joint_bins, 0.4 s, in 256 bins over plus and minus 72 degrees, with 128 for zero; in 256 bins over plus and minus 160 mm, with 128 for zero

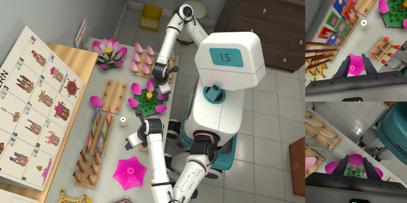R joints 123 23 -112 121 -55 78 49, 276 -103 55, -21 -15 -97, -58 81 0, 58. L joints 134 69 -104 134 -72 93 25, 346 260 148, 24 0 -97, -63 -76 -16, 46. Torso joints 211. Base. Camera 286 651 1265, 3 -49 -87, -96 -27 12

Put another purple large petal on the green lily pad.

128 128 128 128 128 128 128 146 128 128 128 128 128 128 128 92 128 128 128 128
